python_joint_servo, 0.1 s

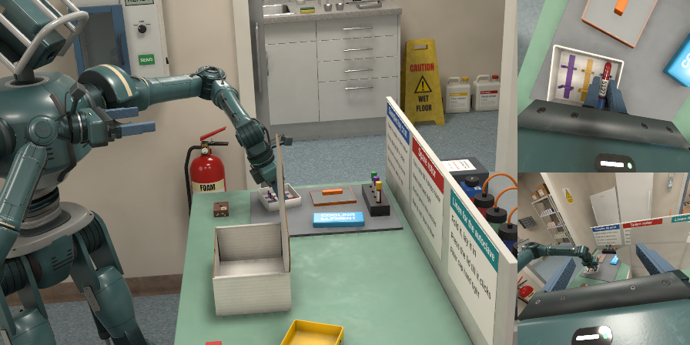R joints 50 24 -34 138 -127 60 22, 377 37 1271, 42 90 -7, 90 -43 -2, 110. L joints 66 81 -82 112 58 -77 92, 414 461 933, 20 32 -93, 82 -57 -2, 16. Torso joints 452. Base. Camera 1522 -929 1716, -60 71 -37, 78 63 -7
right.servo_j([0.879, 0.419, -0.587, 2.403, -2.210, 1.040, 0.389])
right.gripper.move(0.110)
left.servo_j([1.150, 1.407, -1.440, 1.946, 1.009, -1.348, 1.605])
left.gripper.move(0.016)
torso.move(0.452)
base.move(0.000, 0.000, 0.000)

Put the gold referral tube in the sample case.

left.servo_j([1.187, 1.427, -1.400, 1.970, 1.052, -1.405, 1.566])
left.gripper.move(0.026)
